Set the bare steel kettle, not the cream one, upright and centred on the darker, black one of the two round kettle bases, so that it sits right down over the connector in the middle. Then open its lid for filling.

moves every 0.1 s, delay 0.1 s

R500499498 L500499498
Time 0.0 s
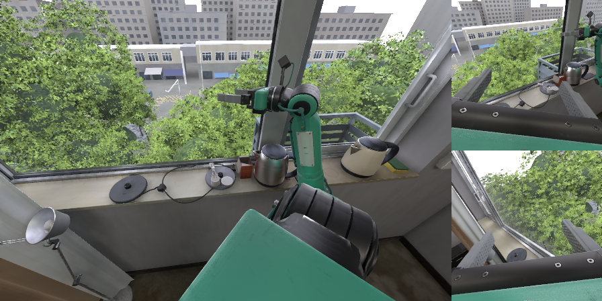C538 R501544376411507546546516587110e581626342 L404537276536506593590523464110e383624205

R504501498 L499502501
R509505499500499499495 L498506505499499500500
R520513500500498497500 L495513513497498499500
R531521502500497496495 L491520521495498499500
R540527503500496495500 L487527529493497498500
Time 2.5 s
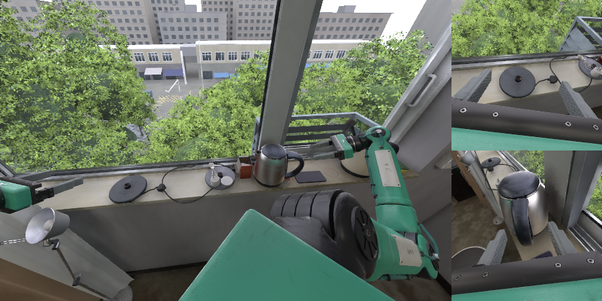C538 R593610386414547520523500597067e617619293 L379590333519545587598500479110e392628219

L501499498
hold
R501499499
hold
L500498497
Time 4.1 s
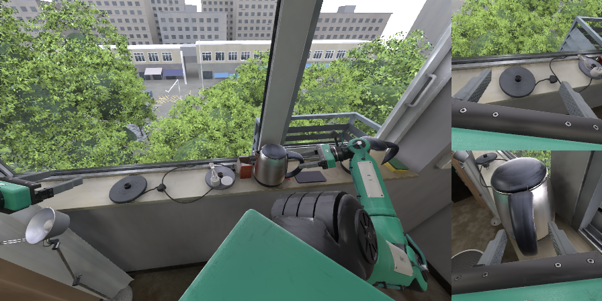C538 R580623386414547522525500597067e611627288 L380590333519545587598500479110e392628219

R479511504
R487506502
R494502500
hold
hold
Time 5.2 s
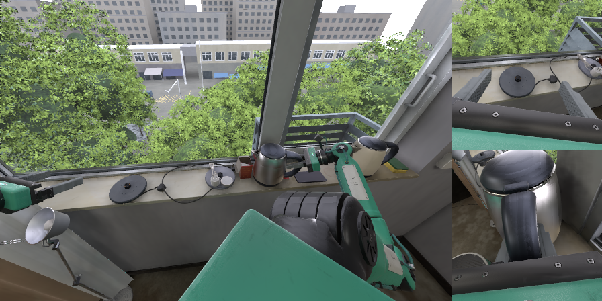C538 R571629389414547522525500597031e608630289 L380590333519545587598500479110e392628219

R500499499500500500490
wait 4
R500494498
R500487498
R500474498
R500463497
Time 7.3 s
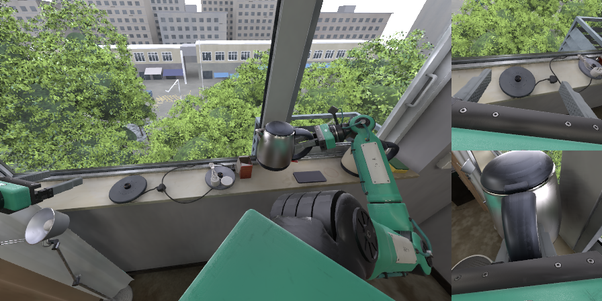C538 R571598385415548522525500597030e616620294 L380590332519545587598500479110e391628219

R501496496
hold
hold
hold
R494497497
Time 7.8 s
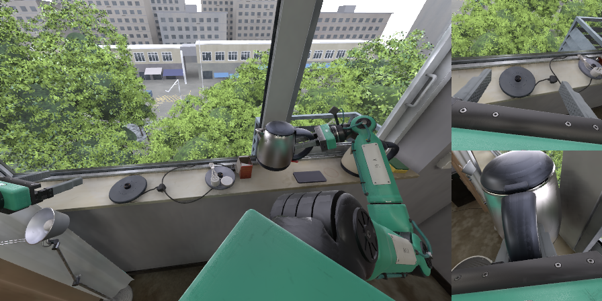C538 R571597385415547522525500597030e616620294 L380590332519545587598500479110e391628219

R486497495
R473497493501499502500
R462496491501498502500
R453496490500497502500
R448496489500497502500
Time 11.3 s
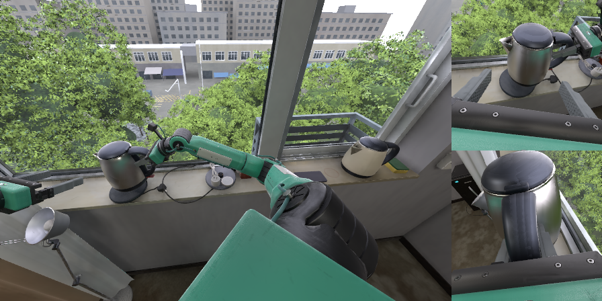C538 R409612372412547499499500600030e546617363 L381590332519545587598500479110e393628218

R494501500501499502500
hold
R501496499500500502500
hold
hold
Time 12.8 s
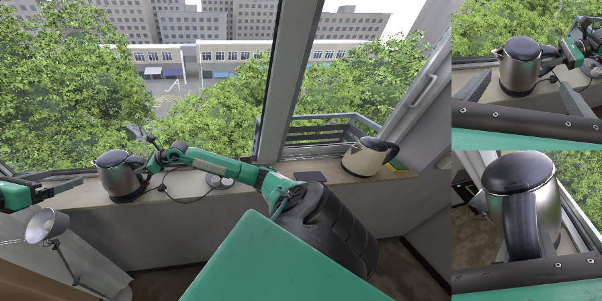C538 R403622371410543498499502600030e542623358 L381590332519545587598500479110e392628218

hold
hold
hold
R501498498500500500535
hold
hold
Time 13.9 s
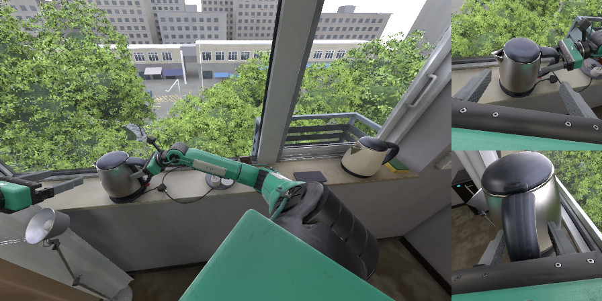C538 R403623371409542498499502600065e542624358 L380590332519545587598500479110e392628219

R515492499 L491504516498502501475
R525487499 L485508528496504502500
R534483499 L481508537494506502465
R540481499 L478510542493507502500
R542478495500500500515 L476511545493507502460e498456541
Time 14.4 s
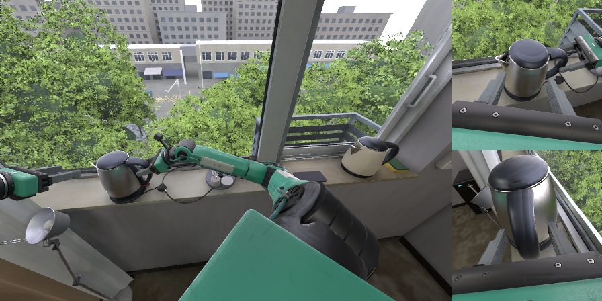C538 R413619371409542498499501600065e552621360 L375593344523551583596500473055e390619227

R540476489 L474511545494506503500e501449545
R534476481500500500531 L479513542495505503476e505448543
R525478475 L486517537496504502500e510451539
R516482475500499500509 L494519527497502501500
R510488482 L499516517
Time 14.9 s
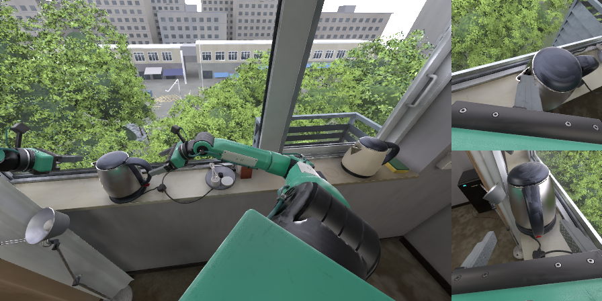C538 R431608365409542499499501600102e570610360 L364601366531560574592500462000e390595247

R505493489 L501510507
R502496495500500500500 L501504501500500501500
L501500499
hold
hold
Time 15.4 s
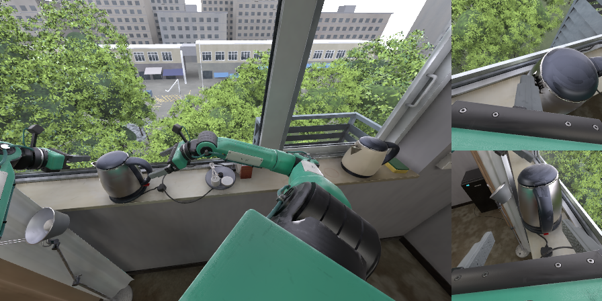C538 R434605360409542498499502600110e573608360 L364606372531562573592500461000e393590252

hold
hold
L500498496
hold
hold
hold
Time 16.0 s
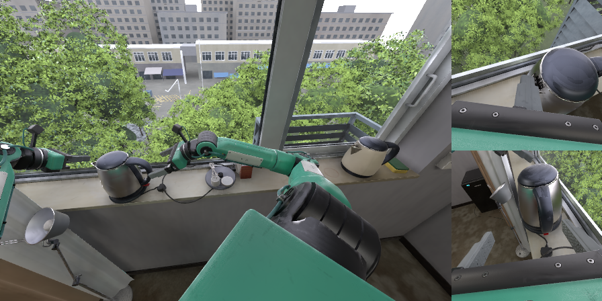C538 R434605360409542498498502600110e573608360 L363606371530562573592500461000e393590251

L504502498
L507506498
L510509497
L511509497
L511507497
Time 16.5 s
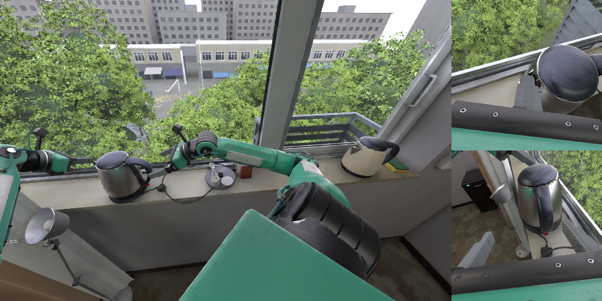C538 R434605360409542498498502600110e573608360 L366609371530562573592500461000e393593251

L510503498
L507497498
L505493498
L504489498
L505485498
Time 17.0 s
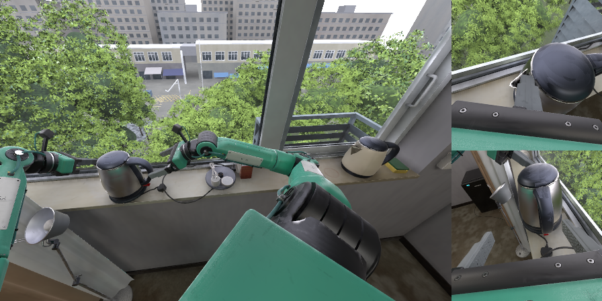C538 R434605360409542498498502600110e573608360 L370609371530562573592500461000e394597249

L508481498
L512477498
L516472499
L520469499e503494506
L524469499e505495506
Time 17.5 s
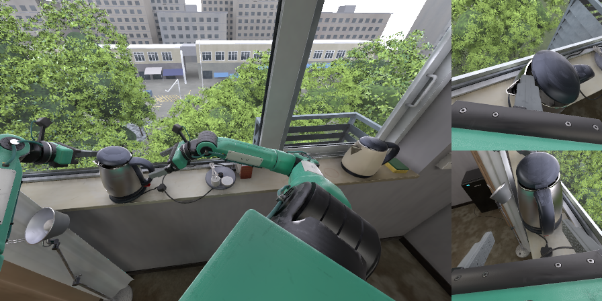C538 R434605360409542498498502600110e573608360 L375598371530562573592500461000e393595250

L527471498e504496506
L527475498e504497505
L525481498e505499505
L520487499
L514492499
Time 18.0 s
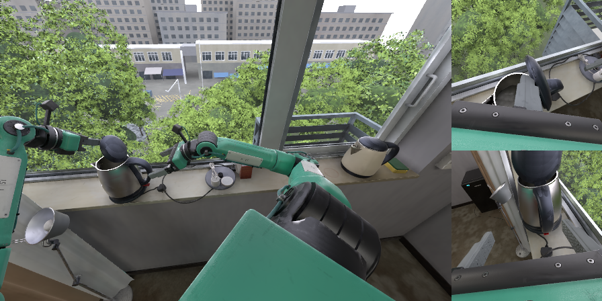C538 R434605360409542498498502600110e573608360 L388586371530561573592500461000e395595252

L508495498
hold
hold
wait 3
L500499499
hold
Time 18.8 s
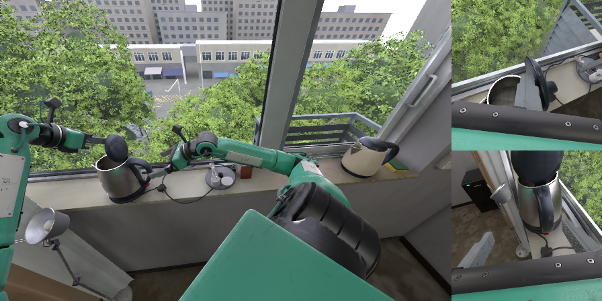C538 R434605360409542498498502600110e573608360 L391585371530561573592500461000e396595252

hold
hold
L499495494
L497491489500500500513
L492486479
L488483470500500500540
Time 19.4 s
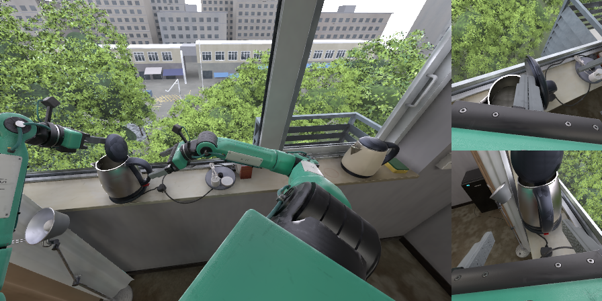C538 R434605360409542498498502600110e573608360 L390583370530562573592500461010e395595251

L484485460500500500540
L482489454500500500540e484513476
L482493455500500500540e486514477
L485494461500501500537
L490496472
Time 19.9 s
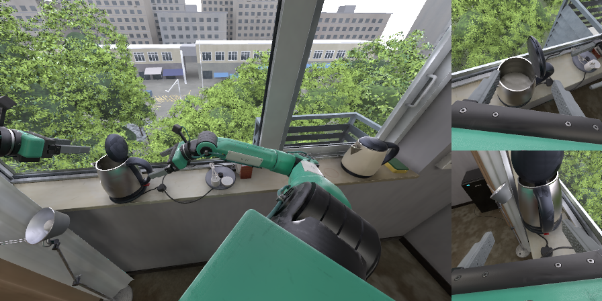C538 R434605360409542498498502600110e573608361 L382577351530561573592501462092e387600240

L493497482
L498498491
hold
hold
hold
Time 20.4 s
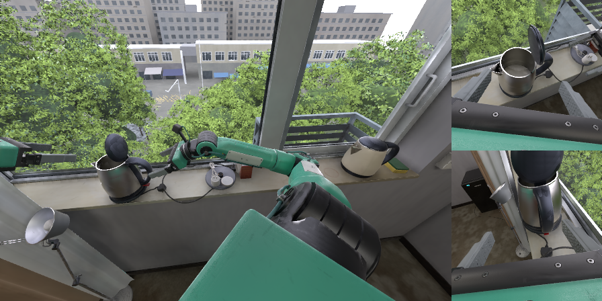C538 R434605361409542498498502600110e573608361 L379575343530561573592501461110e384602235

L500499498
hold
hold
hold
hold
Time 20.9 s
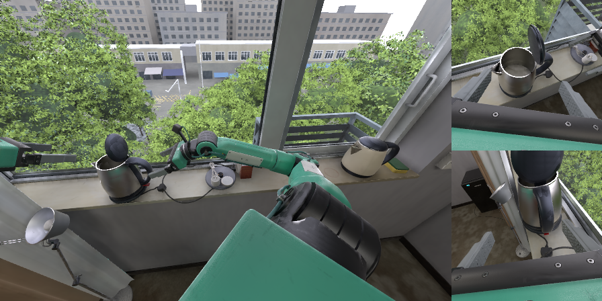C538 R434605361409542498498502600110e573608360 L379575343531562573592501461110e384602235

hold
hold
hold
hold
hold
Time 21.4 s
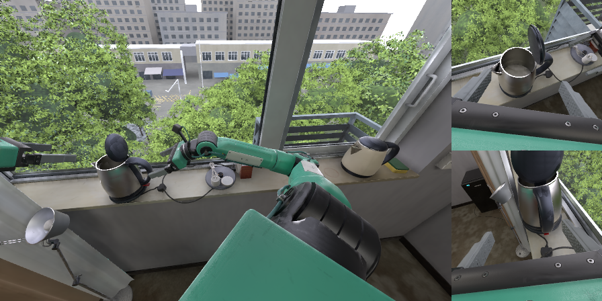C538 R434605360409542498498502600110e573608360 L379575343530562573592501461110e384602235

done
